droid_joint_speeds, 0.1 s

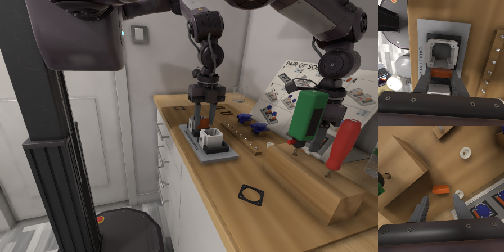R joints 95 32 -115 50 -75 17 142, 622 -336 79, 0 0 -100, 53 85 0, 49. L joints 102 -13 -112 85 -66 14 100, 382 -131 76, -1 0 -100, 100 2 -1, 39. Torso joints 813. Base. Camera 157 -675 317, 28 87 -41, 96 -28 5

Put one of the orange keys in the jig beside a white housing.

[0.00, 0.00, 0.00, 0.00, 0.00, 0.00, 0.00, 0.56, -0.05, 0.01, -0.04, 0.01, 0.03, -0.05, 0.00, 0.73, 0.000, 0.000, 0.000, 0.00]
